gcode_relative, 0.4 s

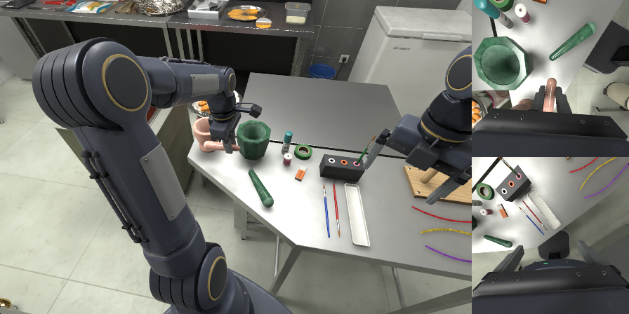R 445 9 258, 0 0 -100, 0 -100 0, 110. L 377 407 118, 10 -7 -99, -92 -40 -6, 20. Camera 29 55 631, 48 45 -75, 69 -73 0

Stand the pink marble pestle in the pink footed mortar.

T1 G91 G1 X0.0 Y0.1 Z0.0
T2 G91 G1 X4.0 Y5.9 Z14.0 A-2.7 B-1.3 C1.1 S0.0
